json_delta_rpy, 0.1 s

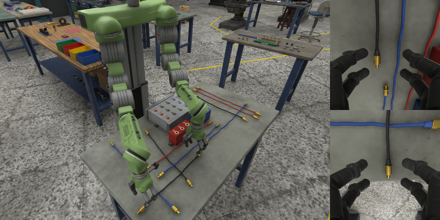R 574 -450 81, 3 0 -100, 100 0 3, 53, tips 18 -35 147, 18 35 146, -18 35 146, -18 -35 146. L 562 -90 82, -1 2 -100, -100 -2 1, 54, tips 18 35 147, 18 -35 146, -18 -35 146, -18 35 146. Base. Camera 942 -688 852, -56 56 -60, 71 70 -1

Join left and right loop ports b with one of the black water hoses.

{"right": {"grip": 0.43}}
